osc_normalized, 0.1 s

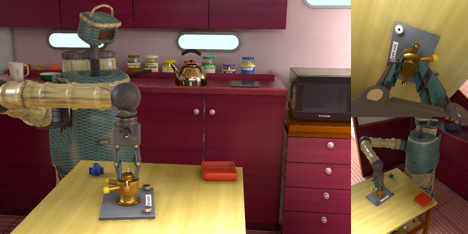R 835 -38 111, 0 0 -100, -27 -96 0, 39. Base. Camera 2112 -328 610, -92 32 -24, 33 94 0

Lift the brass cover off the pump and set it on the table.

[-0.002, 0.004, -0.005, 0.000, 0.000, 0.000, 0.30, 0.000, 0.000, 0.000]
